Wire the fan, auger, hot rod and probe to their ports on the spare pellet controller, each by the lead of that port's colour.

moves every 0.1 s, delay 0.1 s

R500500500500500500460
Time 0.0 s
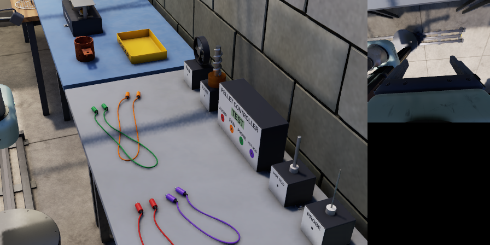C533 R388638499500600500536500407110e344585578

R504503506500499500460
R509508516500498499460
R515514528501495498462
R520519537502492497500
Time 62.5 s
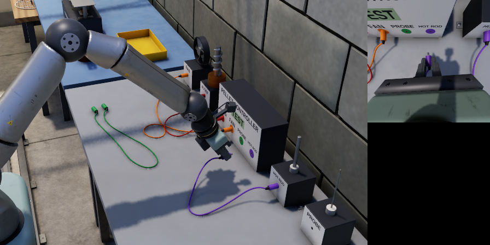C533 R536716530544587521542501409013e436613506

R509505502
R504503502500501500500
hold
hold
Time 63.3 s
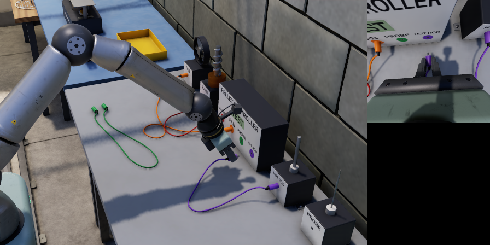C533 R540718532546587518536500407013e437618511

R515499504500501501500
R518500504
R516499505
R513500505
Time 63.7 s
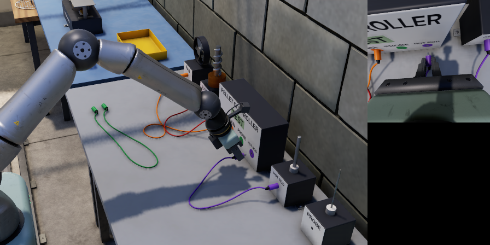C533 R546718534546587517535500406013e440622512

R510500504
R508500503
R507500502
R507500503500500499500
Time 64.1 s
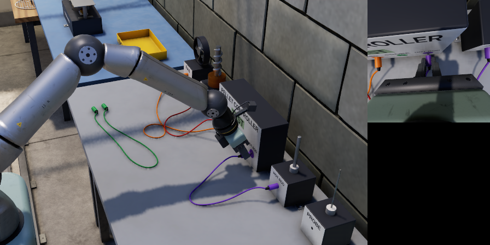C533 R550718535545587518535500406013e443626513

R509499503500500498500
R510499503501500498500
R509499503501500497500
R507499502501500497500
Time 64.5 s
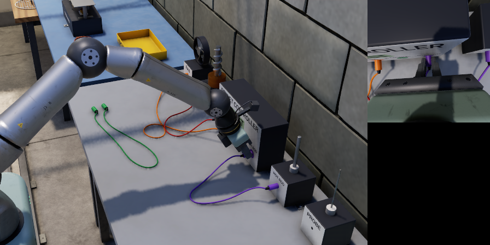C533 R551718536545587518536500407013e444628513

hold
hold
R503500501501500499500
R500500500500500499500
R499500500
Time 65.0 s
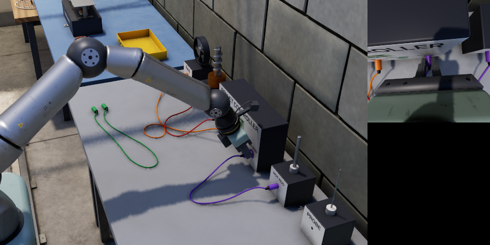C533 R551718536546587518536500407013e444628513

R499500500500500500500
hold
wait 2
R499500500500500501519
hold
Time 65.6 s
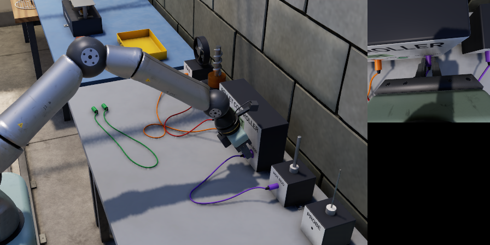C533 R551718536546587518536500407013e444627513

R499500500500500500500
hold
hold
hold
R494489498500498500500
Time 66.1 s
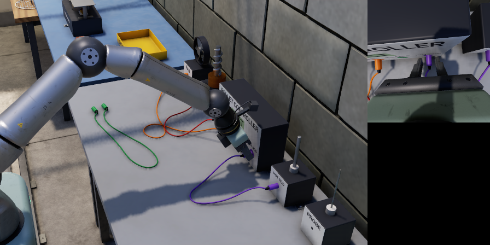C533 R551718536546587518536500407032e444627513

R485478499500495500500
R472472505500489500500
R462474514500484500500e475466487
R455479522500481500500e474469488
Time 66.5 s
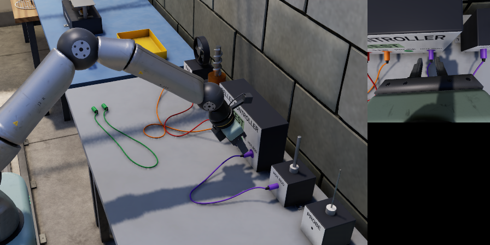C533 R544710537544587522544500410032e439618509

R450487531500479500500
R450494535500478500500
R451499538500478501500
R451501539500479501500
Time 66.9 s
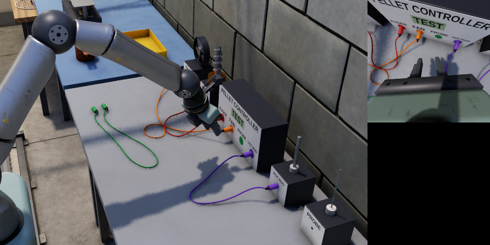C533 R523704549536587535570500428032e428606504

R451502538500479500500
R451501538500478500500e489494500
R451501538500478501500e490496503
R450502537500479501500e491498503
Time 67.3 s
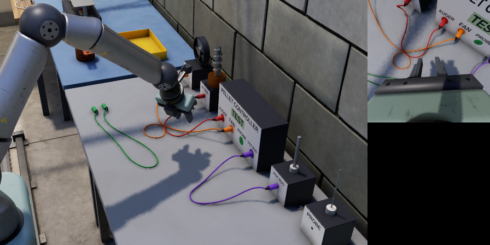C533 R501704566523587544589500455032e423602502

R451501537501479500500e493499504
R451501537501478500500
R451501537500478500500
R451502537500479500500
